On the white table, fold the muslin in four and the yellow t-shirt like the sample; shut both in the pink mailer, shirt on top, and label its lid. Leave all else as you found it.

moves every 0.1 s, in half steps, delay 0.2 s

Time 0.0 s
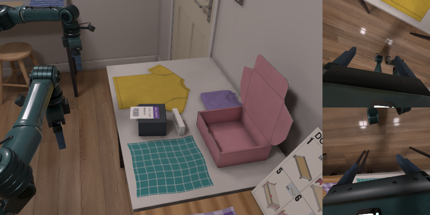C537 R426667429500600501462499593110e425625355 L415667544500600501538501407110e343623557

hold
B503498499
B509494497
B518488494
B528482491
B537476488
B543471486
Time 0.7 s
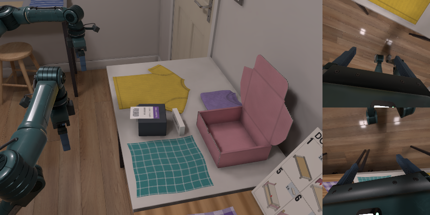C537 R432667426501600501463499593110e429625353 L423667542501600501537500407110e348623556

B548468485
B552465483
B554464482
B555463482
B554464483
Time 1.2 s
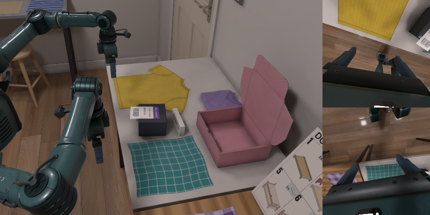C537 R461667414500600501469499595110e452625341 L458667529501600501531500405110e382623548

B551466484
B546469485
B541473486
B533478489
B525483491
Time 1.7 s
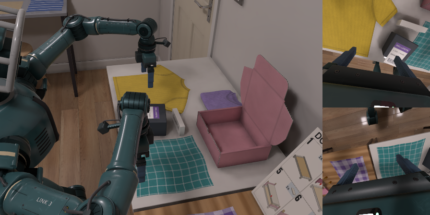C537 R494667397500600501475499597110e483625324 L499667512500600501525501403110e428623535

B516489495
B507495498
hold
hold
hold
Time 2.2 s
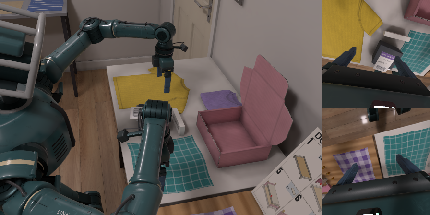C537 R503667392500600501477499597110e490625319 L509667507500600501523501403110e439623531

hold
R512500510500500500496 L510500488500500500495
R527502519500500500489 L519502473500500500489
R538506527 L527504460
R544508530500500500493 L530506456500500500492
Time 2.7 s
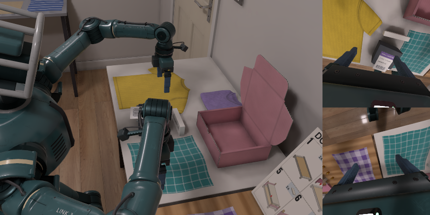C537 R504667393501600501477499597102e490625320 L510667506501600501523501403101e439623531

R547510532 L534508455
R551512535500500500491 L537512451500500500490
R555518538 L537516447
R556522540498500500490 L538518445498500500488e543500459
R558526538 L540522446e542502456
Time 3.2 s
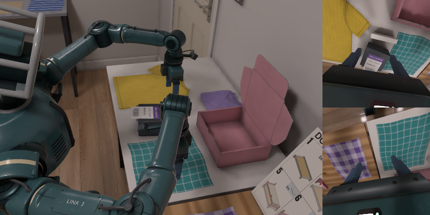C537 R517669402500600501477499597083e495626329 L519669494500600501523501403081e449623523

R558528538500500498489 L539526448500500500488
R557532536 L539530450
R557536534500500498488 L539532450498500500488
R557538534e509512552 L537538451
R556540532500500500488 L536546455500500500489
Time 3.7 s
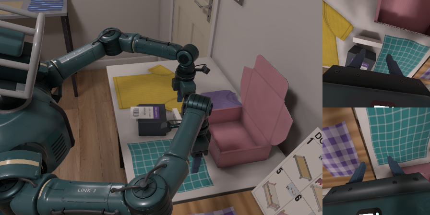C537 R534678413500600500477500597054e501630346 L530676478500600500524500403052e462626509

R554546529 L533554459
R548552526500500498492 L528560464500500500494
R535554520 L518558479
R522552512 L510554489
R513552506 L505552495e505520495
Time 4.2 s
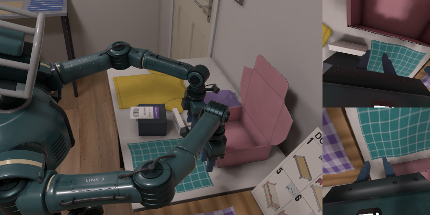C537 R547690420500600500477500597036e502636360 L538690468499600500523500403035e470634498

R506548503 L502548498
R502544500 L500542500
R500536500500500500497 L500534500
R500522500 L500520500
hold
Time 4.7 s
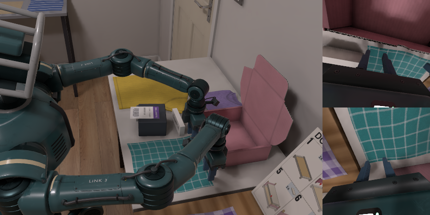C537 R549703421500600500477500597035e503643362 L539703468500600500523500403035e471640497

L500500500
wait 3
R500504500 L500502500
R500510500 L500508498
R498514502 L499514496
R498514502 L499516496
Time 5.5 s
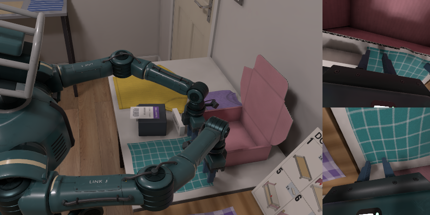C537 R549704421500600500477500597033e503643362 L539704468500600500523500403035e471640497

R498512502 L498512498500502498500
R500510502 L500510500
R500510500 L500508500500500500497
L500510500500500502496
R500508500
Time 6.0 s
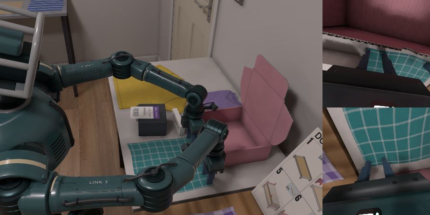C537 R548706421500600500477500597033e503645362 L538706467501600500523500403035e471642498

L500508500
hold
hold
hold
L500508500498500500503
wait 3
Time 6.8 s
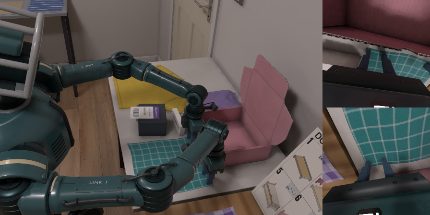C537 R548706421500600501477500597033e503645362 L538706467501600500522500403034e471642497

hold
R500508502498500500497 L500508500500500502496
L500508498
R499508504500500500494 L501508496498500502494
R499508504 L501508494
R500508502498500500496 L501508494500500500495
R499508504 L501508492
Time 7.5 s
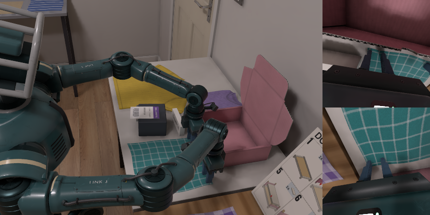C537 R548706422500600501477499597026e503645362 L539706467500600500523500403026e471642497

R499508504498500502495 L501508494498500500496
R499508504 L501508494498500502500
R500508502500500500496 L501508494500500502495
R499508504 L501508492
R499508504498500500496 L501508494500500500496
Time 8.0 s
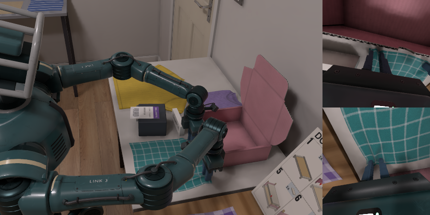C537 R548706423500600500477500597014e503645363 L539706466501600500523500403014e471642496

L501508494
R497510504500500502497 L501510494498500502497
R497508506 L501508494
R499508504498500502495 L501508496
R499508504 L501508494
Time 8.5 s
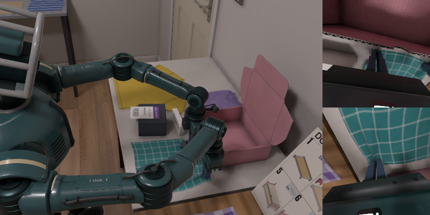C537 R548706424501600501477500597003e503645364 L539706464501600500523500403004e472642495

R499508504
hold
hold
hold
hold
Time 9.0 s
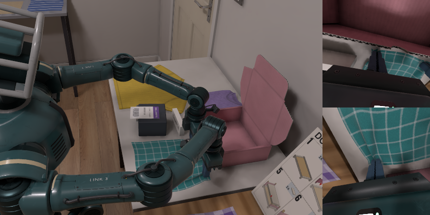C537 R547706425500600500477500597001e503645365 L539706464501600500523500403004e472642495

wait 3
R496502499502498498500 L496502497500500500500
R494494499 L494494497500500498500
R492486497500500498500 L492486497501500496495
R490480498501500496500 L492480499
R488478498501500494500 L490478498501500496500
R488478496 L488478498503500496500
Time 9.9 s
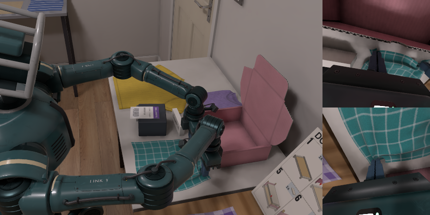C537 R546704424502600501477500597001e503644363 L538704463502600500523500403002e471641497

R484476497503500496500 L484476497503500494500
R481474495503500494500 L483474495501500494500
R479474494501500494500 L480472497501500494500
R477474494501500494500 L476474496501500494500
R472476495501500494500 L474474496501500494500
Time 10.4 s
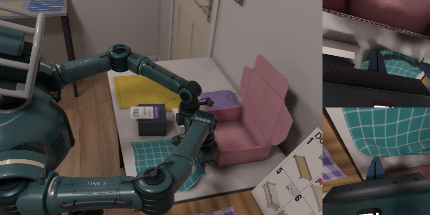C537 R542698423507600502477499597001e503640357 L534698462507600502523500403002e468637502

R471476493501500492500 L472474495501500494500
R469476493501500492500 L471474493503500492500e483472519
R469476493503500492500 L468474495504500490500
R466474494504500490500 L465474494504500490500
R465476494502500488500 L465476494502500490500
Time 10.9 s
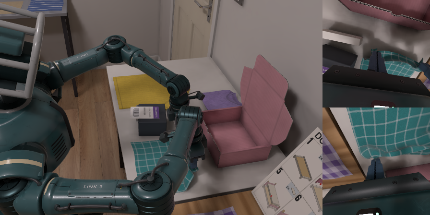C537 R534691422514599504477500597001e502635350 L527691461514599504523500403002e464631508

R461476491502500488500 L463476494502500488500
R459478491504498488500 L461478493504500488500
R459484491504500488500 L461482491504500488500
R461488493502500488500 L461488493504500488500
R461496493502500488500 L461496493502500486500
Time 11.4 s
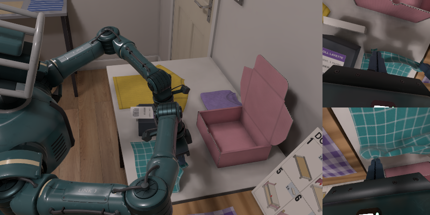C537 R523684420527596507477499597001e500630341 L516684459526596506523500403002e457624515

R459502493504500487500 L461502493502500486500e482486513
R459508491504500487500 L461508491504500487500
R461512491504500488500 L461512493504500488500
R463516492502500488500 L463516494504500488500
R463518492502500488500 L465518494502500488500
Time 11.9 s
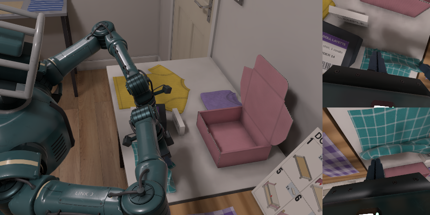C537 R513685418537592510477499597001e499629338 L506685457537593509523500403002e453622518

R466518494502500488500 L468518495502500488500
R468518495502500490500e503500507 L470518495502500490500
R472518495501500492500e503498507 L472518495503500492500
R474518496503500492500 L474518496503500492500
R477520494501500494500 L478520496501500494500
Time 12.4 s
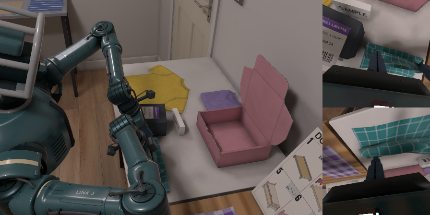C537 R503690416547587511477500597001e499629339 L496690456547588511523500403002e453622520

R479520494501498494500 L480520497501500494500
R482518497 L482520497
R484518497501500496500 L485516495501500496500
R486516498501500496500 L487516496501500496500
R488514498501500496500 L488514498501500496500
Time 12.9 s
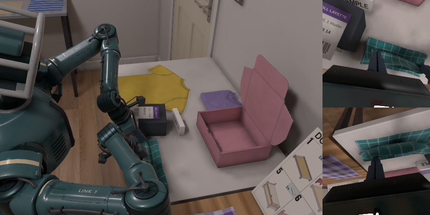C537 R498694415551585513476500597001e500631341 L492694455551585512523500403002e454625519

L492510499
R498504500
hold
hold
R504494501500500498500 L504494501500500498500
R506490501501500496500 L508490503503500496500e499488496
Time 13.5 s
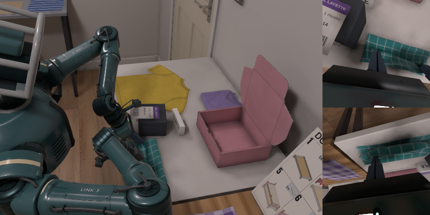C537 R496697415553584513477500597001e501633343 L490697454553584512523500403002e455626518

R510486502501500494500 L510486504503498494500e499486496
R512486504503500492500 L510486502501498492500e499488496
R513486504503500492500 L514486502501500492500e498492498
R514488502501500492500 L513488504503500492500
R516492503501500492500 L515492505503500492500
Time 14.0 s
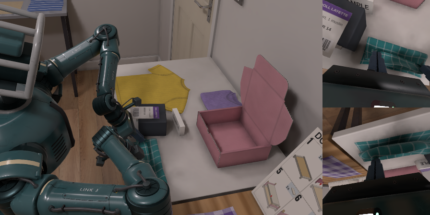C537 R498694415556582514477500597001e500632343 L491694455556582513523500403002e455624517

R517496505502500490500 L518496503502500490500
R519498505502500490500 L519500505502500490500
R521500506504500490500 L521502506502500490500
R519502505504500490500 L521502506504500490500
R515502505502500490500 L518500503504500490500
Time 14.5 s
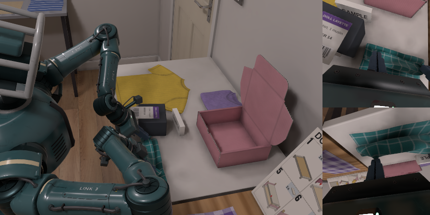C537 R503692416563577515477500597001e500631343 L496692456562577515523500403002e455624517

R512502504501500492500 L514502502502500490500
R510504502501500492500 L510504504501500492500
R506510501 L506508503501500494500
R504514501501500496500 L504512501
R502514500 L502516500500500498500
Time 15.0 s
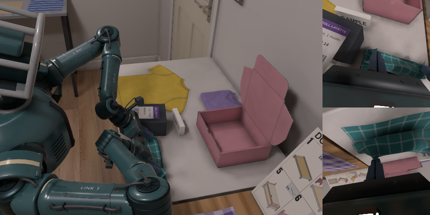C537 R507693417569571516477500597001e501633344 L500693457569571517523500403002e457626517

R502514500502500498500 L502516500
R500510500
hold
L500500500
hold
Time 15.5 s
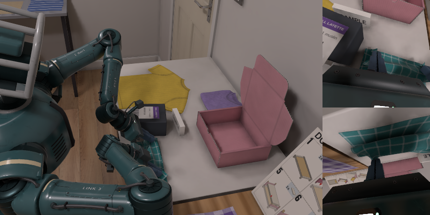C537 R507696417570569517477499597001e501635345 L501696457570570517523500403002e458628516

R502498500
R504492501 L504494501
R508488501498500502500 L508486501500500502500
R514484502497500504500 L512482502499500504500
R516480503499500506500 L516480503499500504500e492480501
R518476503499500506500 L518478503499500504500
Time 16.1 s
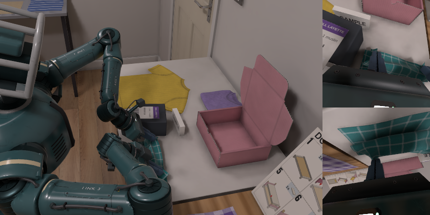C537 R509695418569570516477500597001e501634344 L502694457569570517523500403002e457628516

R520474503499500506500 L520474501497500506500
R524476504497500506500 L522474504497500506500
R525474506497500506500 L526476504499500506500
R525474506499500506500 L526476504499500506500
R528476505499500506500 L526476504499500506500
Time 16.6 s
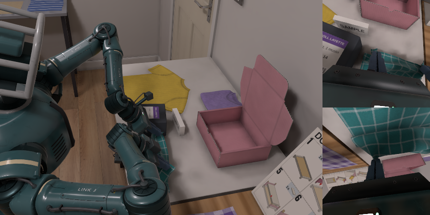C537 R514688418566574515477500597001e500630341 L507688458566574516523500403002e455623518

R527478507 L527478507499500504500
R527480507499500504500 L527480507497500504500
R525484506499500504500 L525482506497500504500e496488499
R524486504499500504500 L521484506499500504500
R520488503499500504500 L518488503499500504500
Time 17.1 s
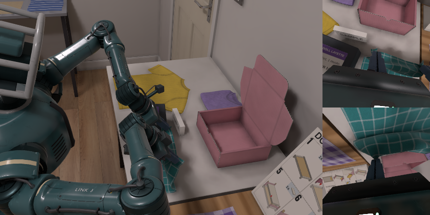C537 R521682420562577514477500597001e499627339 L515682459562577515523500403002e453621518

R516490503 L516492503
R508494503 L510496502500500502500
hold
hold
R500500500
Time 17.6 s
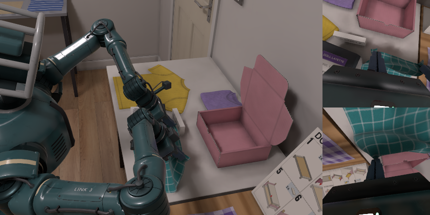C537 R525680421560579514477500597001e498626339 L518680460560579514523500403002e453619517

hold
hold
L500500502
L498500502
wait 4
R496504499 L496504499500500498500
R492510499500498498500 L492508499501500496500
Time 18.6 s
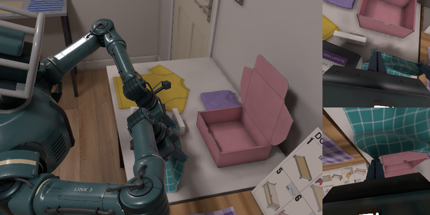C537 R525680421560579514477500597001e498626339 L518680460560579514523500403002e453619518

R488514498501498496500 L488512498501500496500
R486514498501500496500 L486514498501500496500
R484516497501500496500 L486518498503500494500
R484518497501500494500 L484520497503500494500
R483520495501500494500 L480520497501502494500
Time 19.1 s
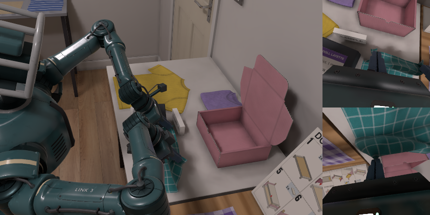C537 R522683420562577515476500597001e499627339 L515683460563576515523500403002e453621518

R481522495501500494500 L480520497501500494500
R478522496501500494500 L478520496501500494500
R478522496501500494500e502502511 L479522494503500494500
R479520494501500494500e502504511 L478522496501500494500e507506493
R479518494501500494500 L480520497501500494500
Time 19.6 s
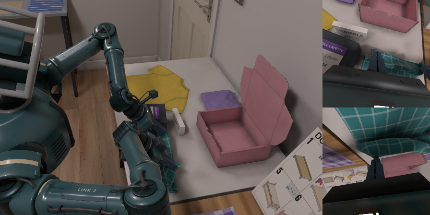C537 R517688419566573516477500597001e500629340 L510688459567573516523500403002e454623518

R479520494501500494500 L480518497501500494500
R480520497501500494500 L481518495501500494500
R482516497501500494500 L483516495
R485514495501500496500 L485514495503500496500
R486512498 L486512498503500496500
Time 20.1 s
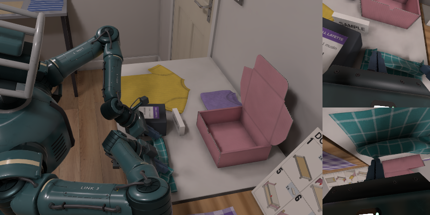C537 R512693418570569516477501597001e501632343 L505693458571569516523500403002e456626517

R490508498500500498500 L490510498501500496500
R494506499 L494506499
hold
hold
hold
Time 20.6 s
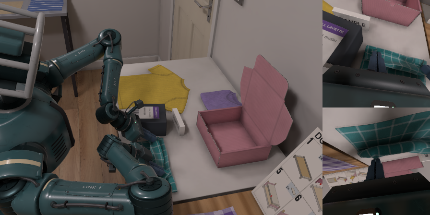C537 R509696418572568517477501597001e501634345 L502696457573567517522500403002e458628516

R496502499 L498502500
R494506499500500498500 L494506499
R492510499 L492510499
R490510496 L490512498
R488510496502500500500 L488512498
R486512498 L487512496
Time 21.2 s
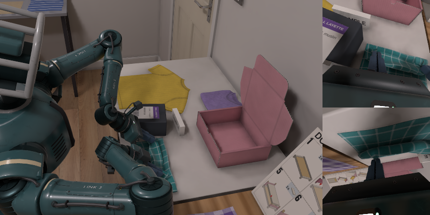C537 R508697417572567517477501597001e502635346 L501697457573567517523500403002e458629516

R486512498 L487512496
R485512495 L484510497500498500500
R485510495 L484510497e508502491
R482508497500500498500 L484510497
R482508497 L484508497
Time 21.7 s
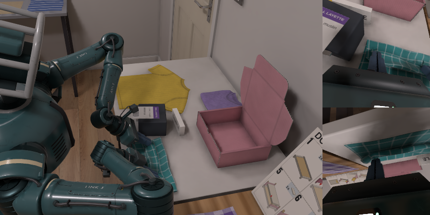C537 R504700416572567517477500597001e502637348 L497700456572567517523500403002e460632515

R485506495 L483506495
R487506496 L485506495
R487504496 L486504498
R486504498 L488504498
R490502498 L490502498
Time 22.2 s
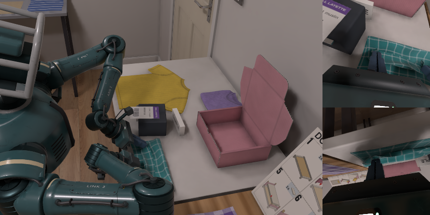C537 R499702415573566517477500597001e503640350 L493702455572567517523500403002e461634513

R494502499
R498500500 L498500500
hold
hold
R508492501502500498500 L508494501500500498500
R516484503503500496500 L516486503501500496500
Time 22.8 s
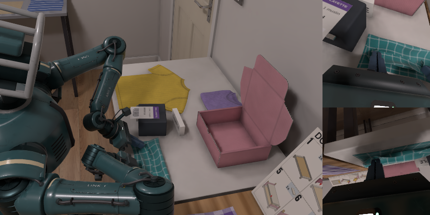C537 R498702415573566517477500597001e503640351 L491702455572567517523500403002e462634512

R520478503501498494500 L522478504501500494500
R523476506501500492500 L523474506503500492500
R527472507501500492500 L527470507504500490500e493476503
R531468507502500490500 L531468507502500490500e491474505
R533464508504500490500 L534464506502502490500
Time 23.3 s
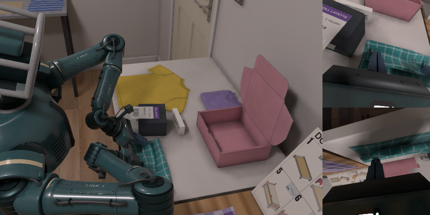C537 R502698416575563518477500597001e502637349 L495698456575564518523500403002e461632513

R535462508504500488500 L535462506502502488500
R535462508504500487500 L535464508504500487500
R535462508503500484500 L535464508504500487500
R533464508502500486500 L533464508502500486500
R531466507504500487500 L532464505502500486500e494482497
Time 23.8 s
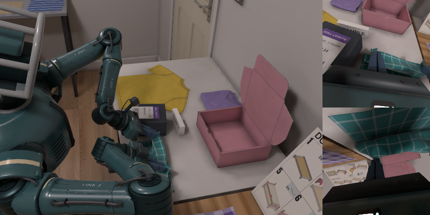C537 R511689418581555520477499597001e501632346 L504689458581555519523500403002e458626514

R527468507504498487500 L528468505504500487500
R526472504502500488500 L526472504504500488500
R521476506502500490500 L519478505502500490500
R515482505503500492500 L515482505501500492500
R506494501503500494500 L506492501501500492500
